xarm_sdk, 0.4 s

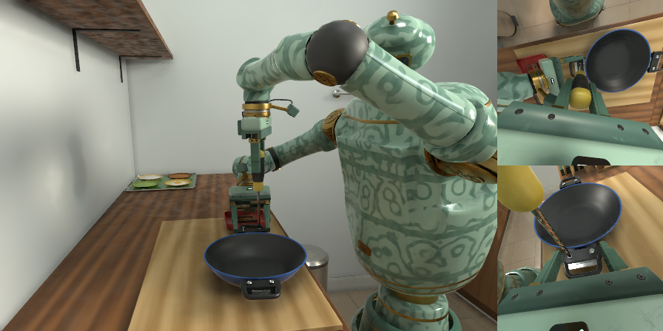R 441 -67 71, 14 81 -57, 98 -18 -1, 71. L 425 -59 230, -2 -1 -100, 48 88 -2, 29. Base. Camera 621 698 384, -22 -96 -19, -97 22 -1
right.set_servo_cartesian([441.1, -66.6, 70.6, -179.1, -55.3, 79.1])
right.set_gripper_position(550)
left.set_servo_cartesian([424.8, -59.3, 229.9, -178.8, -0.6, 151.4])
left.set_gripper_position(226)
base.move(0.0, 0.0, 0.0)

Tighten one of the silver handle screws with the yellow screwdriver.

right.set_servo_cartesian([441.3, -66.7, 70.7, -179.2, -55.3, 79.2])
right.set_gripper_position(473)
left.set_servo_cartesian([424.7, -59.6, 238.8, -178.8, -0.6, 163.4])
left.set_gripper_position(149)
base.move(-0.1, 0.0, 0.0)
